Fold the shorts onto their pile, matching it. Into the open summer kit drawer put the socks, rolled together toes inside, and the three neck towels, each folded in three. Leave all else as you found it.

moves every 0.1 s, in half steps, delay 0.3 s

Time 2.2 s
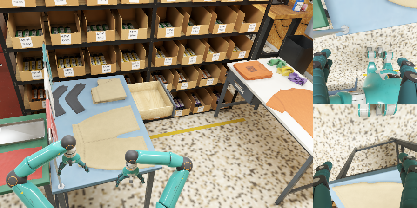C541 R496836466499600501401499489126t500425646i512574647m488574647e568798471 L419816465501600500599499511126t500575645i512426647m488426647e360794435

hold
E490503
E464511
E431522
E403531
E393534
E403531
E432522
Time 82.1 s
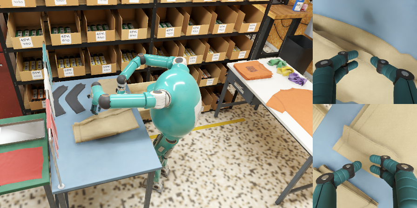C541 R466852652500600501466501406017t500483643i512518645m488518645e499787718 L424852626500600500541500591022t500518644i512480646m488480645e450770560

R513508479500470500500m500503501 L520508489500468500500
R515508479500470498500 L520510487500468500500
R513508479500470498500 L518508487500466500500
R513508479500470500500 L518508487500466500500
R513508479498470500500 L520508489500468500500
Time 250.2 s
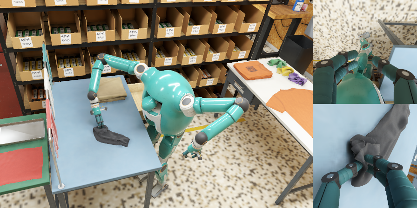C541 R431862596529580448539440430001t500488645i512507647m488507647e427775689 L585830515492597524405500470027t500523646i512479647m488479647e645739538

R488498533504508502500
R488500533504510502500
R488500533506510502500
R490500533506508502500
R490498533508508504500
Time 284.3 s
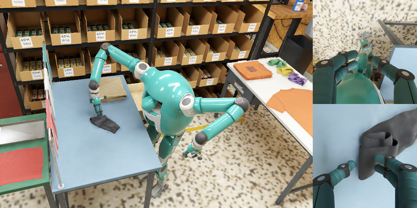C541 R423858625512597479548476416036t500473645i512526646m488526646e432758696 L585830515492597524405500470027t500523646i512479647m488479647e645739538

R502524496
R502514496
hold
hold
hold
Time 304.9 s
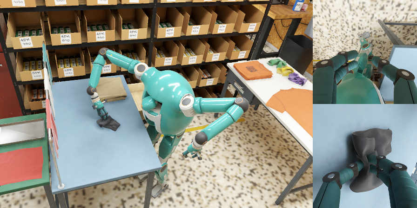C541 R436862617542583463563444446004t500490645i512511646m488512647e429767694 L585830515492597524405500470027t500523646i512479647m488479647e645739538

R500488500517494519500
R500488498515494519500
R500490500515496521500
R500490500515496521500
R500488500515494521500
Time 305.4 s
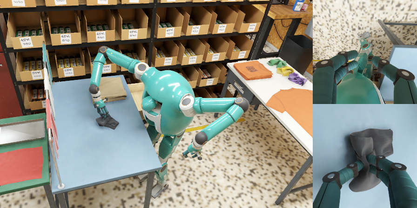C541 R435857618528594479575465443004t500490645i512510646m488511647e429762692 L585830515492597524405500470027t500523646i512479647m488479647e645739538

R500488498515494521500
R502492498517496521500
R504496498517498521500e488492463
R506498498515496523500
R504496498515496523500
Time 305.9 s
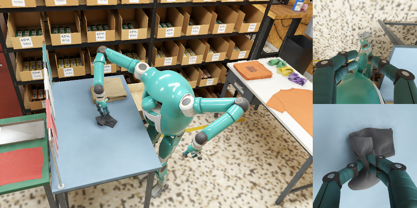C541 R435855618509599494581489443003t500490645i512510646m488511646e427760686 L585830515492597524405500470027t500523646i512479647m488479647e645739538

R506498498517498523500
R504496496516498525500
R504498498515496523500
R506498498515496523500
R504496498517498523500
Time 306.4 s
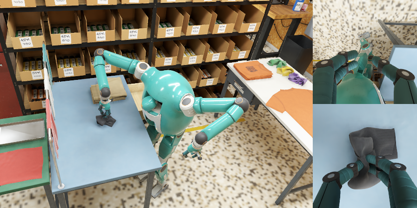C541 R436854617490599508582513445003t500490645i512509646m488511646e424759677 L585830515492597524405500470027t500523646i512479647m488479647e645739537

R504496496515498523500
R502498498509498513500
hold
hold
hold
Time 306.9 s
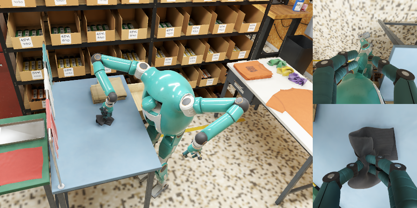C541 R436853616469593520578537450003t500490645i512509646m488510646e422762661 L585830515492597524405500470027t500523646i512479647m488479647e645739537

hold
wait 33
R500498500
R500480500498502498500
R500460500496504494500e506468528
R500450498494508492500e508462534
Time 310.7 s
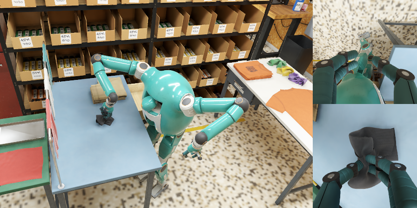C541 R436853617469593520578537450003t500490645i512509646m488510646e422761661 L585830515492597524405500470027t500523646i512479647m488479647e645739537

R502452498493514490500
R502454496491522490500
R502454492492528492500
R502454492494532492500
R502456492493532490500
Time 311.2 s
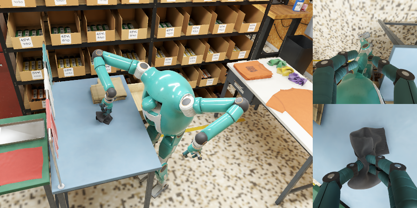C541 R437842616477596518576529442003t500490645i512509646m488510646e424754669 L585830515492597524405500470027t500523646i512479647m488479647e645739538

R502460492492532492500
R503464490494532494500
R505472488496532496500
R505480486498534498500
R505486486500534500500
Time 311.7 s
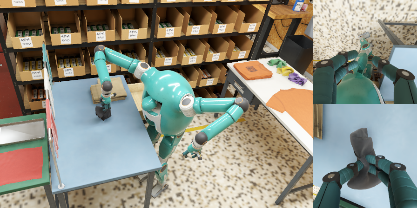C541 R438831614489598515558519420003t500490645i512509646m488510646e426749674 L585830515492597524405500470027t500523646i512479647m488479647e645739538

R505486486500534500500e501486486
R505486486498534500500
R505484488498534500500
R507486488500534500500
R505486486500534500500
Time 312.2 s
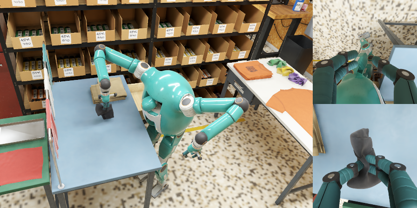C541 R439825610495599515530516406002t500490644i512509645m488510646e426747671 L585830515492597524405500470027t500523646i512479647m488479647e645739538

R505486486498534500500
R505484486498534500500
R507484486498532500500
R507486486498532500500
R507490486500534500500
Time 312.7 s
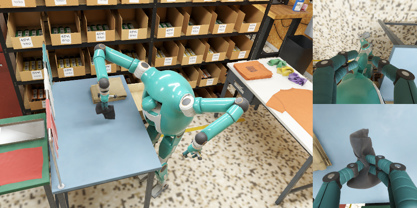C541 R441822607499599515502515401002t500491644i512509645m488510646e426746669 L585830515492597524405500470027t500523646i512479647m488479647e645739538

R507494486500534500500
R507496486500534500500
R507496486500534500500e503488488
R507496486500534500500e503490488
R509496485500534500500
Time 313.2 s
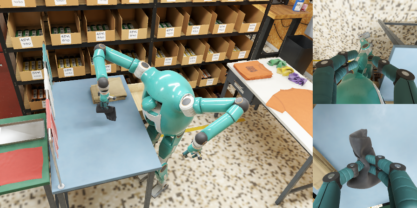C541 R443819603504599514472514405002t500491644i512509645m488510646e426745667 L585830515492597524405500470027t500523646i512479647m488479647e645739538

R509498485500534500500
R507498486500534500500
R507496486500534500500
R509496485500534500500
R509496485500532500500
